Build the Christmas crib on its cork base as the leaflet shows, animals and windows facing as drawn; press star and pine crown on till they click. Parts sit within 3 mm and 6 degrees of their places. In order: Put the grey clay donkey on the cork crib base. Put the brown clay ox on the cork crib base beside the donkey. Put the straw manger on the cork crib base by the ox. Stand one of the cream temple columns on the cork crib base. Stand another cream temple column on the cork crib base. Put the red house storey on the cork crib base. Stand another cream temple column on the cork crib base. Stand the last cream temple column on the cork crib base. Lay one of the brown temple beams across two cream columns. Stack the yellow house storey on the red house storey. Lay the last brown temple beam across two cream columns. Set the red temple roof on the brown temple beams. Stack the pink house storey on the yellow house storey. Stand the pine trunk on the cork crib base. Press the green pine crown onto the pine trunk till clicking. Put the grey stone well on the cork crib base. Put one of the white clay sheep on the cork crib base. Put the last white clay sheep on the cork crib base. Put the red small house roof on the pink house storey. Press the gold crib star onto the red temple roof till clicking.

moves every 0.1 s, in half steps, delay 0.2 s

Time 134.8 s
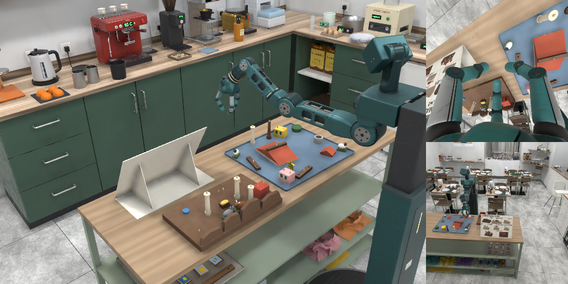C529 R511707706491600503594509468036t500474652i522513652m477513652e575684660

R568542580500524500500
R568548576500524502500
R566556568502522502500
R562564560502518502500
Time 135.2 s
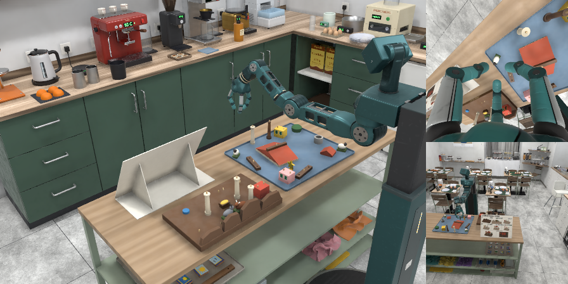C529 R525714723491599505587510452036t500474652i522513652m477513652e584690668

R553568546502516500500
R539566533502512500500
R523562519500508500500
R512552510
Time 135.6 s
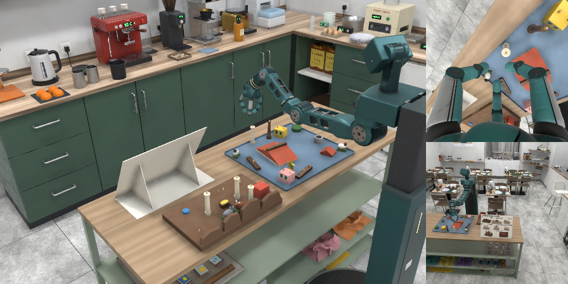C529 R538727736490599507579512440036t500474652i522513652m477513652e591700672

R504534504
R502516502
hold
hold
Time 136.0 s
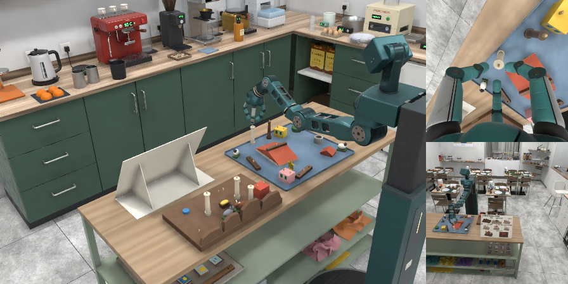C529 R541738739491599507577512438036t500474652i522513652m477513652e594707672

hold
R498510498t500502499i498499499m502499499
R498526498502500502500t500506498i493496497m507496497
R498542498t500502500i498499500m502499500
R500552500t500503499i496498499m504497499
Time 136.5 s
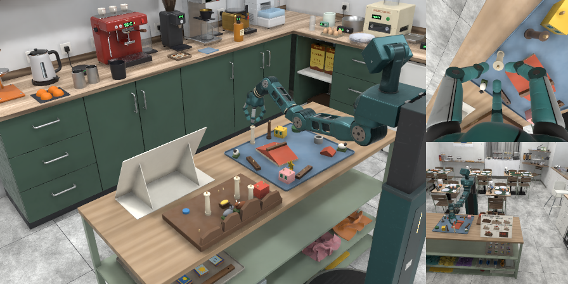C529 R541739739491599507577512438035t500474652i522513652m478513652e594708672

R500548500t500498501i503502502m497502502
R500540500t500498501
R498528500
R500522500
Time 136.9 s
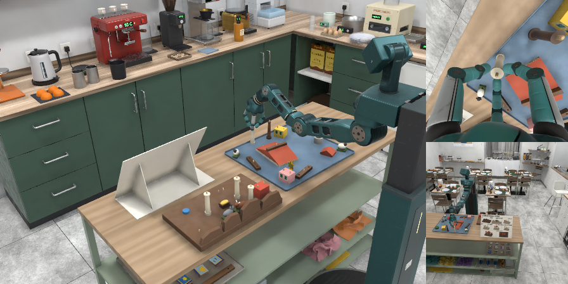C529 R541749739490599508577513438027t500478651i519511651m482511651e595714670

R500516500
R500514500
hold
hold
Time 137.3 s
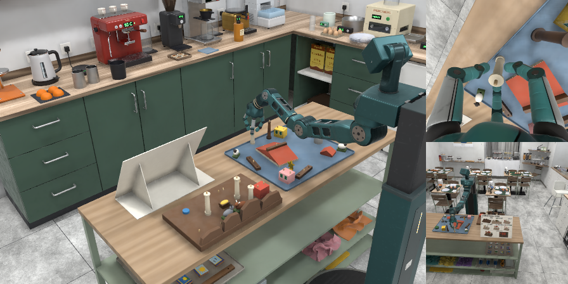C529 R541753739490599508577513438032t500476653i521512652m479512653e595716670

hold
Rt500506500i495497500m505497500
Rt500511500i490494500m510494500
Rt500512500i490494500m511494500
Rt500504499i495497498m505497498
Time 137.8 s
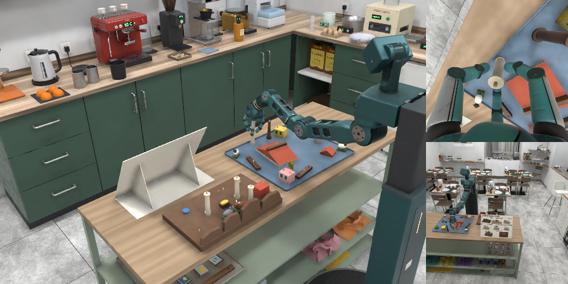C529 R541754739490599508577513438031t500477653i521512653m479512653e595716670

Rt500506497i492495495m508495495
Rt500508495i488493493m511493493
Ri489494494
hold
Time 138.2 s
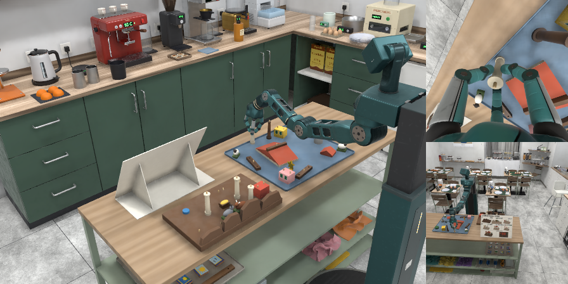C529 R541754739490599508577513438016t500485652i514508652m486508653e595716670

hold
R500482500
R500462500
R498438498
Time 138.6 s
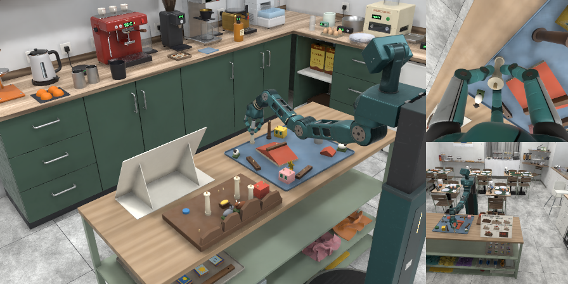C529 R541754739490599508577513438014t500486652i514508652m486508652e595716670

R496424494500498500500
R488408486500494500500
R477402479500492498500
R465402467500488498500
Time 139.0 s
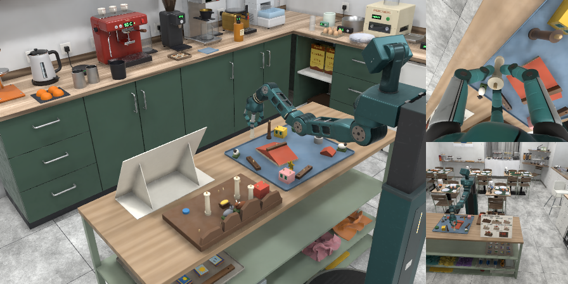C529 R540743738490599508577513438014t500486652i514508652m486508652e594711671

R455410455498482498500
R444422444498478500500
R438432434500476500500
R438446426500472500500
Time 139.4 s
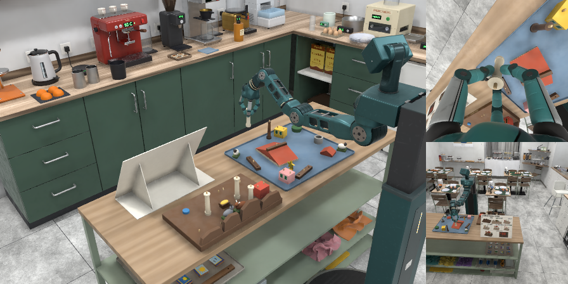C529 R534724732490599507583512445014t500486652i513508652m486508652e589699671

R436456422500470500500
R436466418498470498500
R437470412498470498500
R441474408498470500500
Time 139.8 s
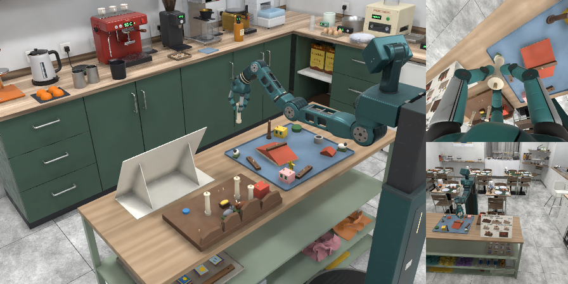C529 R521712717489599505592512462014t500486652i513508652m486508652e582691666

R443478406500468500500
R447482404500468500500
R449486401500468500500
R455490399498468500500
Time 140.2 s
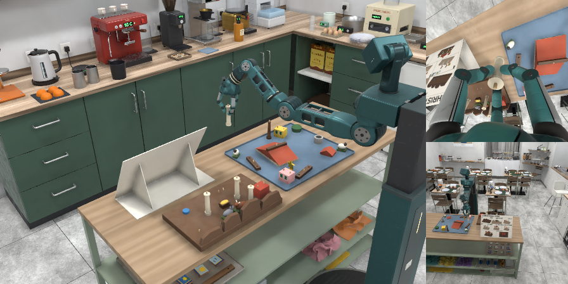C529 R508706698489599502598511484014t500486652i513508652m486508652e574686658

R457490397498468500500
R463492397500468500500
R465494395500468500500
R471498393498468500500
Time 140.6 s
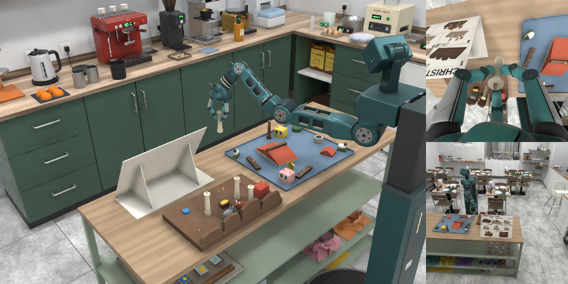C529 R498704677489599499599511507014t500486652i513508652m486508652e567686649

R473498391498468500500
R479500391500466500500
R483502390500466498500
R487504390498466498500
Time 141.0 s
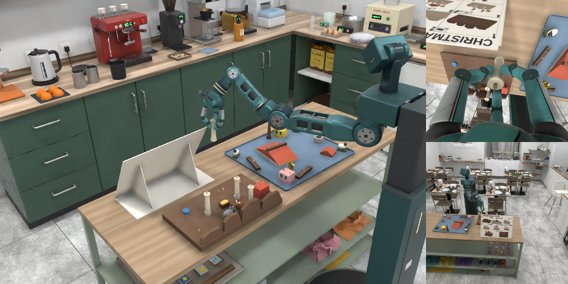C529 R491703655489599497595511530014t500486652i513508652m486508652e562687639

R491506388498466500500
R497508388498468500500
R501510390500468500500
R505512390498466500500
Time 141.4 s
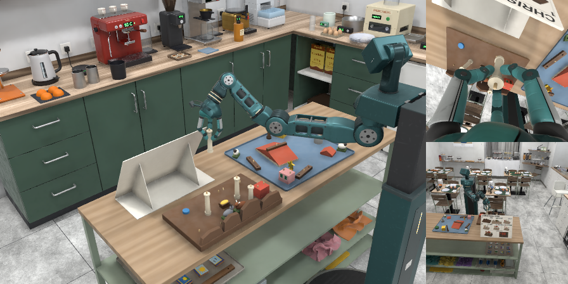C529 R488704631491599494585511552014t500486652i513508652m486508652e558689628

R509516390498466500500
R513520392498466500500
R517526393500466498500
R521532397500466498500
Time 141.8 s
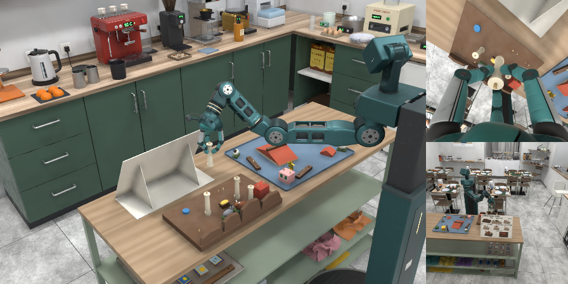C529 R489706608492599492570511571014t500486652i513508652m486508652e555693617

R523542401498468500500
R525556409498470500500
R526568419498472500500
R522580437498478500500
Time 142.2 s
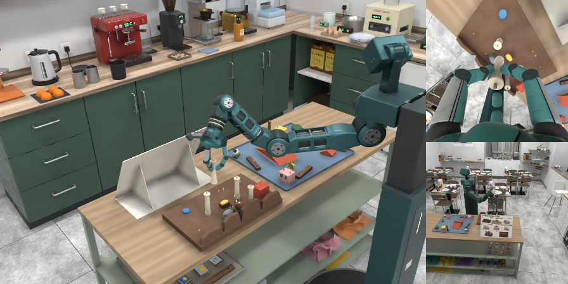C529 R493713586495599491551511586014t500486652i513508652m486508652e555700605

R517588455500486500500
R511586474500492500500
R506576488
R502560496498498500500
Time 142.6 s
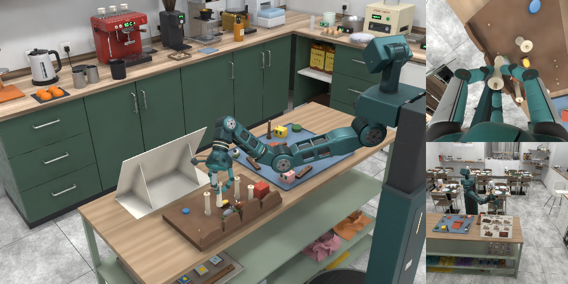C529 R497729572496599489536511593014t500486652i513508652m486508652e558714598

R500544500
R500522502
hold
R500498500
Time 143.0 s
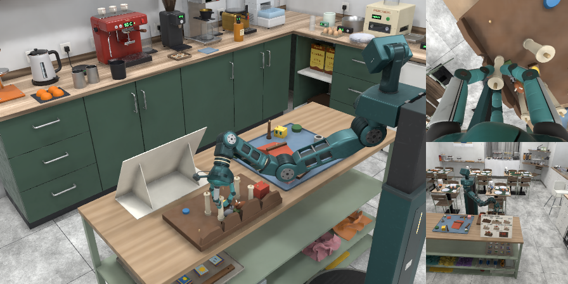C529 R498743570497599489534512593014t500485652i513508652m486508652e562722597

hold
R500500500
R500504500502500498500
R500508498504500498500
R500508498
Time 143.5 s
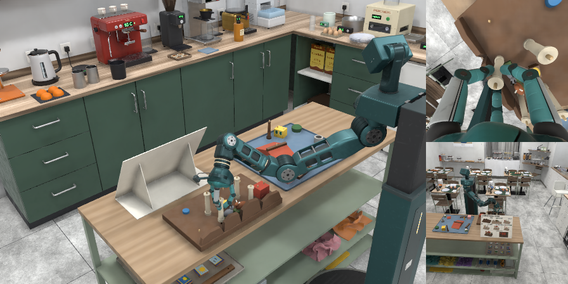C529 R498744570497599489534512593014t500486652i513508652m486508652e562723597

R502510500
R502512502
R500510500
R500510500
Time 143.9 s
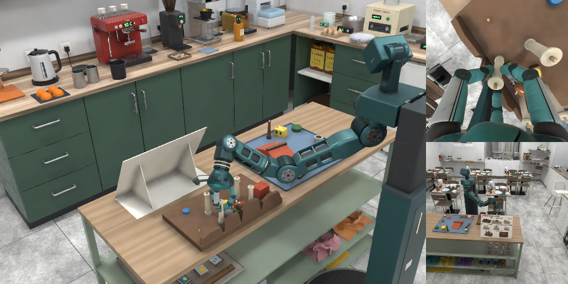C529 R498746570498600491534510593014t500486652i513508652m486508652e562723597

R500510500
R500510500
R500506500
R500504500
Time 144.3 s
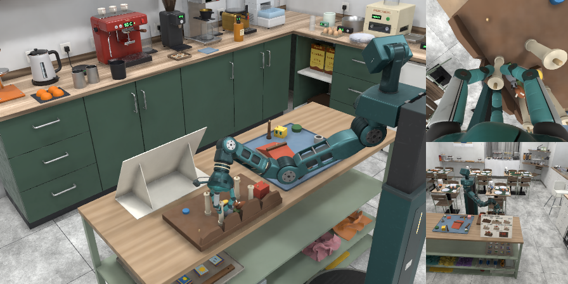C529 R498748570498600490534510593014t500485652i513508652m486508652e563724597

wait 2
Rt500504498i495497497m506496497
Rt500501500i499500500m501500500
Rt500499500i501500500m499500500
Rt500498500i501501500m499501500
Rt500498500i502501500m498501500
Rt500497500i502501500m498501500
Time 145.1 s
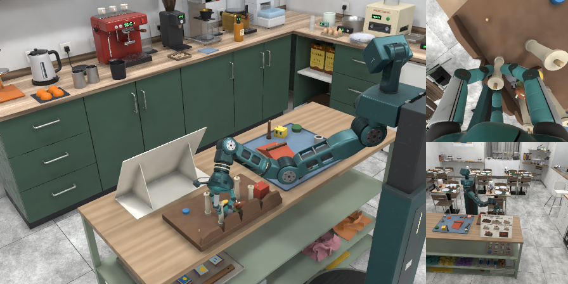C529 R498748570497600490534510593016t500485652i514508652m486508652e563724597

Rt500493500i506503500m494503500
hold
Rt500495500
hold
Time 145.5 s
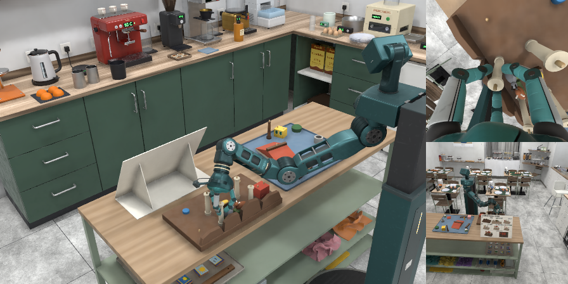C529 R498749570498600490534510593023t500481652i517510652m483510652e563724597

R500492500
R502476500
R502454500
R500436502
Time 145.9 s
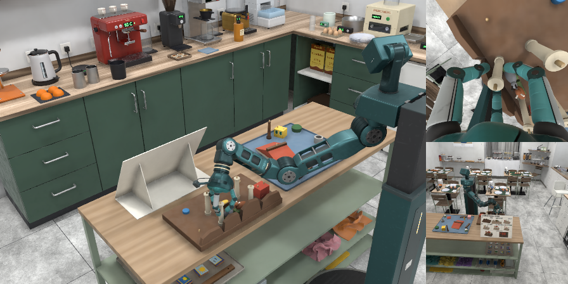C529 R498748570498600490534510593032t500476652i521512652m479512652e563724597

R498434516500502500500
R495448544502508500500
R494466572502514500500t500499500i501501500m499501500
R495478596500518500500
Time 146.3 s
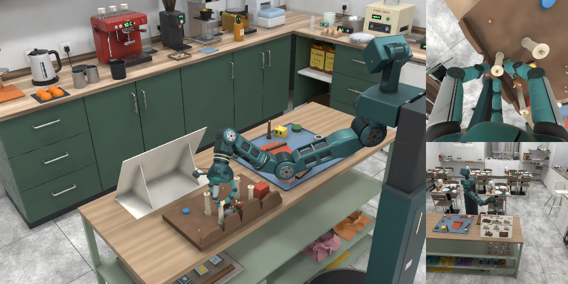C529 R498737571497600490535510593032t500476652i521512652m479512652e560718597

R499488610500518500500t500498500i502501500m498501500
R503494614500520500500
R507498612500520498500t500497500i502501500m498501500
R511502610502520498500i502501500m498501500
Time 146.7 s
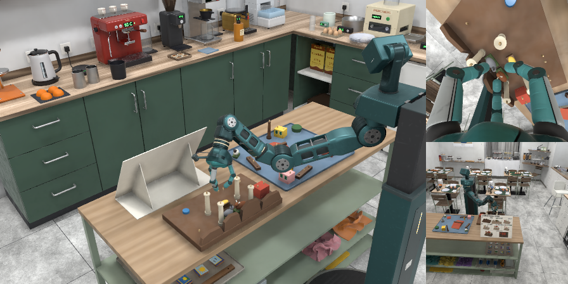C529 R497731590496600491545509589034t500475652i522513652m478513652e559716607

R517504612502520500500t500497500i503502500m497502500
R521506611502522500500
R525506609502522500500t500497500i503502500m497502500
R531506607502520500500
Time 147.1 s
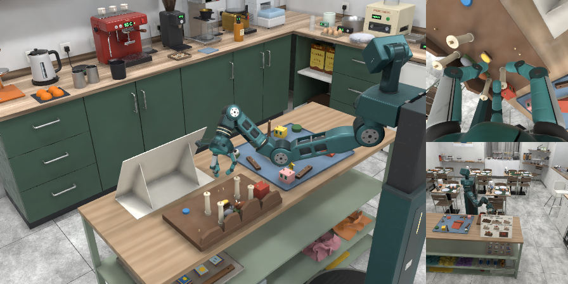C529 R499732613495600492558509581040t500472652i524514652m476514652e562718621

R535510607500520500500t500497500i502501500m498501500
R539512605500522500500
R543514603502522498500
R549516599502520498500
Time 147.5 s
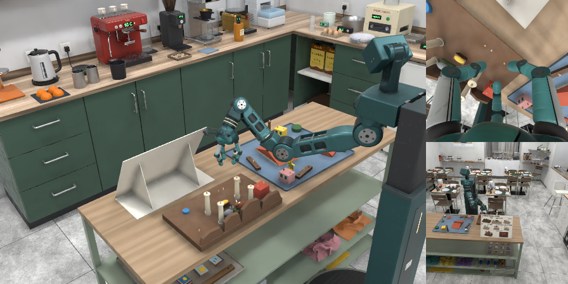C529 R506733636494600494570509571046t500469652i527516652m473516653e567721633

R551518597502520500500
R555522594502522500500
R559528590500522498500
R563532588500520498500
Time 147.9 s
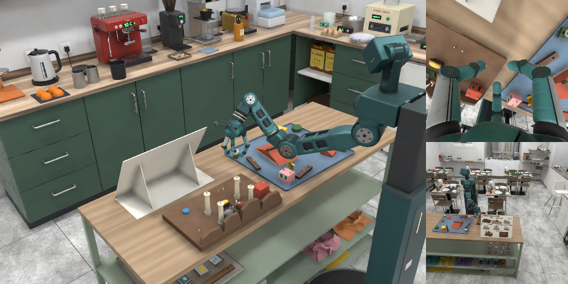C529 R516736657493600495580508560048t500467652i528516652m472516653e575724644

R564538582502520500500
R564544574502520500500
R558550564500516498500
R545554549500512498500
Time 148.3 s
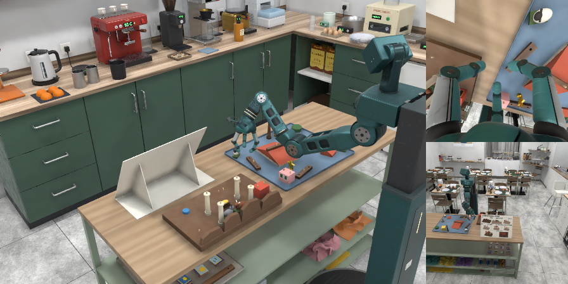C529 R528743675493600496588508547048t500467652i528516652m472516653e585730652

R531554531502510500500
R517546518502506500500
R508532508
R502516502
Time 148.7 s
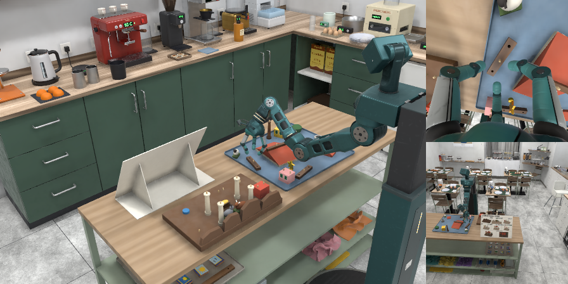C529 R538754686493600497592507538048t500467652i528516652m472516653e594737654

hold
hold
hold
R500512500t500501500i498499500m502499500
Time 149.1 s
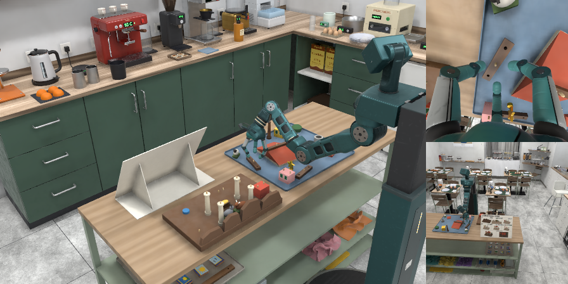C529 R539758687493600498593507537048t500467652i528516652m472516653e596739654

R500526500t500505499i494496498m507496498
R502536500t500501500i498499500m502499500
R500538500i501501500m499501500
R500532500i503502501
R500524500
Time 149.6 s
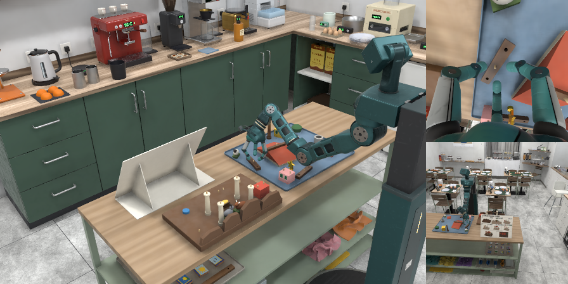C529 R539763687494600498593507537040t500470652i524514651m476514652e597741652

R500518500
R500514500
R500508500
hold
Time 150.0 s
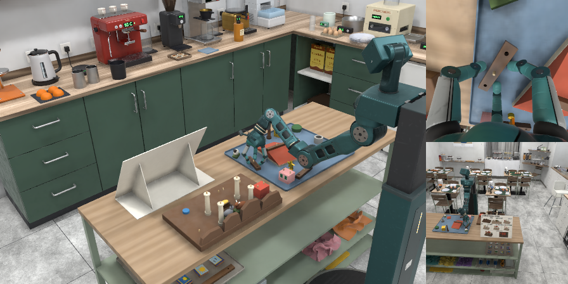C529 R539769687493600498593507537046t500469652i527515652m473516652e598743651

R500502500t500502500i498499500m502499500
Rt500504500i496498500m504498500
hold
Rt500504500i496498500m504498500
Rt500504500i496498500m504498500
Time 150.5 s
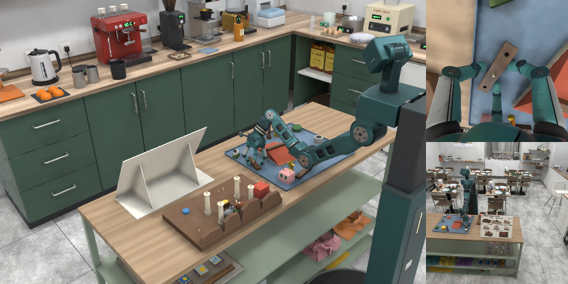C529 R539769687494600498593507537043t500470652i526515652m474515652e598743651

Rt500504500i496498500
Rt500500501i499500500m500500501
Rt500503498i496498498m504498498
Rt500506497i493496497m507496497
hold
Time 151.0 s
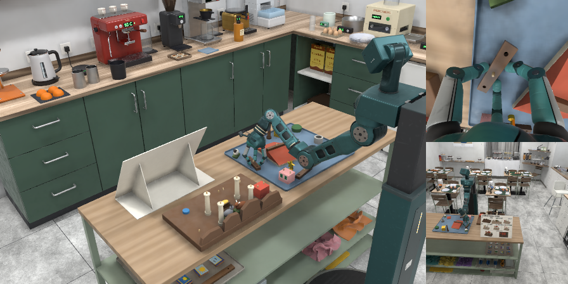C529 R539769687493600498593507537035t500474653i522513652m478513652e598743651

Rt500507498
R500496500i494497498m505497498
R500482500
R498462498m505497498
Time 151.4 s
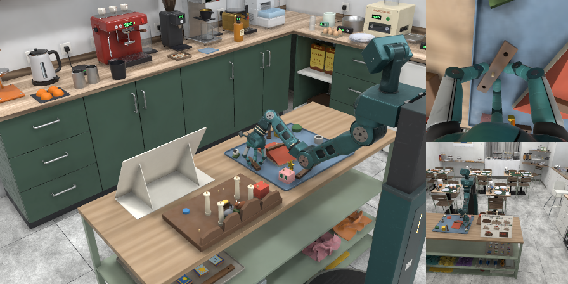C529 R539770687493600498593507537030t500474652i519511651m481511651e598743651

R492442494
R484426486500498500500
R469418471498496500500
R455416455498494498500
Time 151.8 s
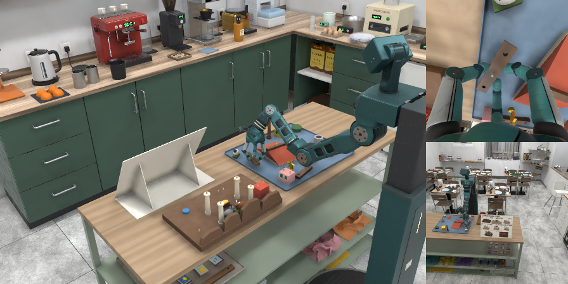C529 R538761686493600498593507537029t500474652i518510651m482511651e596741652

R444422444500494498500
R438430434500494500500
R436442426500492500500
R436450420500492500500
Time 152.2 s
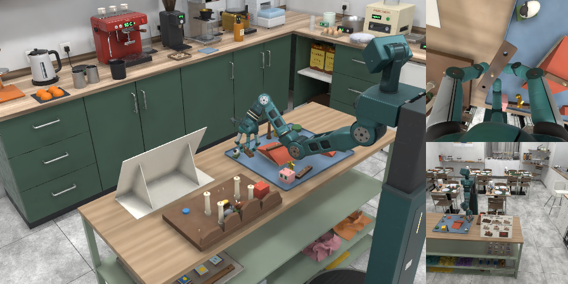C529 R529744677494600497591507541029t500474652i518510651m482511651e587732652

R437458414500492500500
R439462410500492500500
R443468408500492500500
R447472404500492502500
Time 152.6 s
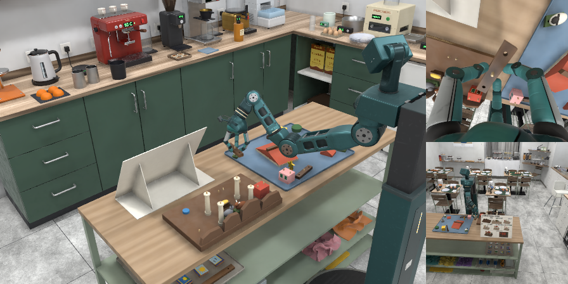C529 R515734660495600497589506546029t500474652i518510651m482511651e576724645

R451476401500492502500
R455478397500492500500
R459482395500492500500
R463486393500492500500
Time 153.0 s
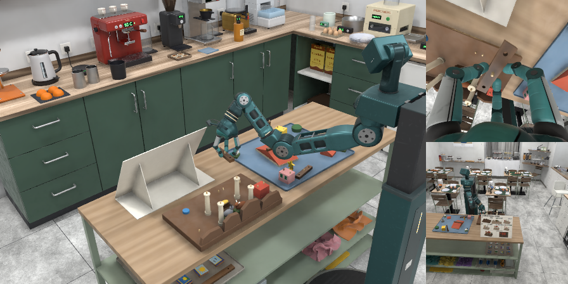C529 R504728639495600497586506551029t500474652i518510651m482511651e567719634

R467490391500492502500
R473492389500492502500i497497498m503497498
R479494389500492502500i497497498m503497498
R483498388500490500500i497497498m503497498
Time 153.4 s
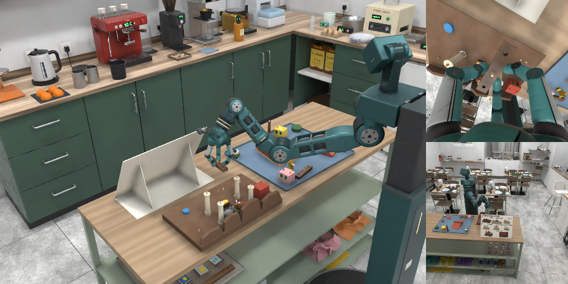C529 R496726617495600497583506556029t500474652i518510651m482511651e561715621

R487504390500492500500i497497499m503497499
R493508394500492500500i497497499m503497499
R497514408500494502500i497497499m503497499
R500522426500494502500i497496498m503496498
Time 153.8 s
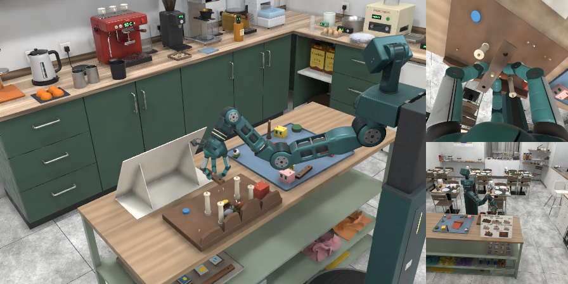C529 R493726593495600497579506561029t500474652i518510651m482511651e558714607

R501530454i497496498m503496498
R501532480i497496498m503496498
R500520494i497496499m503496499
R500506500i497496498m502496499
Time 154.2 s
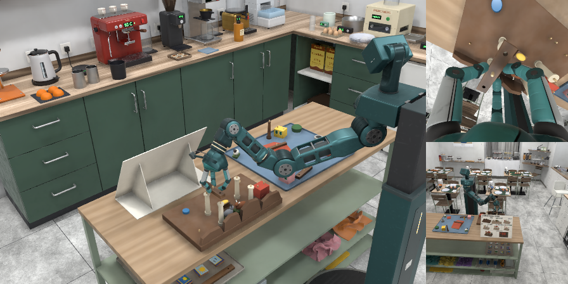C529 R493731580495600497577506564029t500474652i518510651m482510651e559716597

Ri497496498m502496499
Ri497496498m503496498
R500500500i497496498m503496498
R502504500498500500500i497496498m503496498
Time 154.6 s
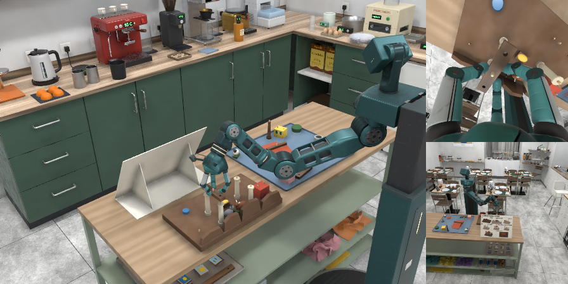C529 R493733580494600497577506564029t500474652i518510651m482511651e560718597

R502508502i497496499m502496499
R502510502498500500500i498496499m502496499
R500512500i498496499m502496499
R500512500i497496498m502496498
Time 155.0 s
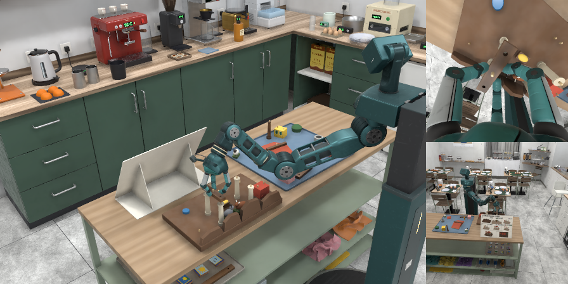C529 R493734580494600496577507564029t500474652i518510651m482511651e561719597

R500512500i497496498m502496498
R500510500i497496498m502496498
R500510500i498496498m502496499
R500510500i498496498m502496499
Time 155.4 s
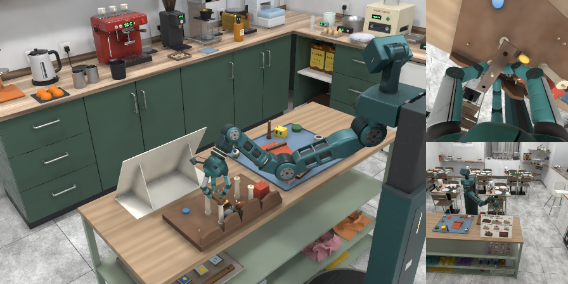C529 R493736580494600495577507564029t500474652i518510651m482511651e561721597

R500508500i498496499m502496499
R502506500i498496499m502496499
R502504500t500508497i498496499m502496499
Ri498496499m502496499
